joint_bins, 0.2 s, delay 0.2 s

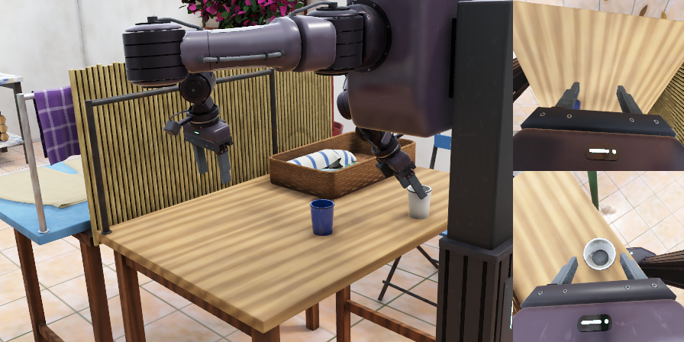R joints 97 15 -142 126 -69 2 133, 208 -241 77, -27 -48 -84, -87 50 0, 80. L joints 93 72 -96 123 -76 2 51, 402 246 203, 8 -18 -98, 100 0 8, 70. Torso joints 796. Camera -588 998 583, 72 -63 -29, -67 -74 -5

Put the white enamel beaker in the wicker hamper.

121 132 126 124 128 120 126 186 128 128 128 128 128 128 128 163 128
